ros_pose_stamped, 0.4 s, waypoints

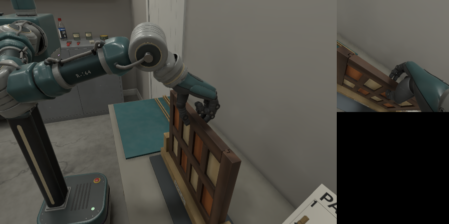R 579 -539 303, 8 0 -100, 99 13 8, 33, tips 15 23 125, 24 70 125, 6 71 125, -10 40 63, -22 39 59. Base. Camera 425 -944 571, 17 85 -51, 98 -19 1
pose: {position: {x: 0.5786, y: -0.5388, z: 0.3030}, orientation: {x: 0.659, y: 0.751, z: 0.028, w: 0.029}}
gripper: {position: 0.0326}
thumb: {thumb_x: 0.0150, thumb_y: 0.0229, thumb_z: 0.1245}
index: {index_x: 0.0241, index_y: 0.0703, index_z: 0.1254}
middle: {middle_x: 0.0061, middle_y: 0.0707, middle_z: 0.1253}
ring: {ring_x: -0.0100, ring_y: 0.0402, ring_z: 0.0634}
little: {little_x: -0.0216, little_y: 0.0391, little_z: 0.0589}
base: {forward: 0.0000, left: 0.0000, turn_left: 0.000}

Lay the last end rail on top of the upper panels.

pose: {position: {x: 0.5697, y: -0.5397, z: 0.3452}, orientation: {x: 0.659, y: 0.751, z: 0.028, w: 0.029}}
gripper: {position: 0.0325}
thumb: {thumb_x: 0.0152, thumb_y: 0.0235, thumb_z: 0.1246}
index: {index_x: 0.0241, index_y: 0.0704, index_z: 0.1253}
middle: {middle_x: 0.0060, middle_y: 0.0707, middle_z: 0.1253}
ring: {ring_x: -0.0100, ring_y: 0.0402, ring_z: 0.0654}
little: {little_x: -0.0210, little_y: 0.0396, little_z: 0.0587}
